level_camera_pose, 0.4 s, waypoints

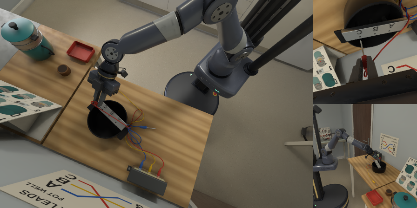R -201 569 179, -39 70 -60, 84 0 -54, 13. Base. Camera 751, 7 95 29, 100 -7 0
R450642295461570440584500446013 B500500500

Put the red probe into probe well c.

R450646294461570441584501446000
